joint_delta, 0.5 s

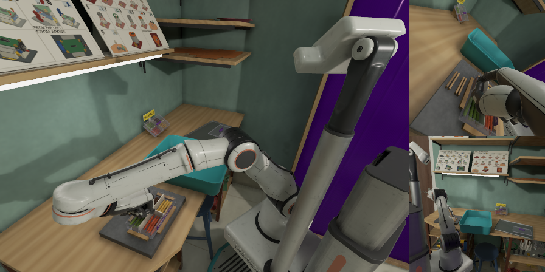R joints -74 37 68 -80 139 77, 314 491 44, -6 -14 -99, 51 -85 9, 0, tips 46 111 134, 40 156 173, 8 57 91, -14 54 84, -31 53 78. Torso joints 316. Base. Camera -177 585 652, 69 -52 -49, -58 -81 4

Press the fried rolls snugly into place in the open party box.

R499488483458550449500t500500500i500500500m500500500r500500500l500500500
